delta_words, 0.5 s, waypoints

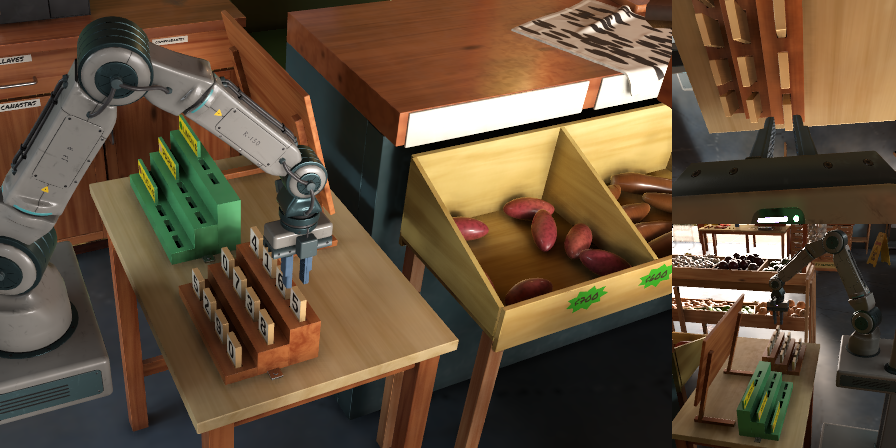R -6 929 1118, 0 100 -1, 89 0 45, 22. Base. Camera 1103, 4 58 81, 100 -7 0

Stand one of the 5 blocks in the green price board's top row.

R right 5 down 38 away 1 tipaway 0 B500500500
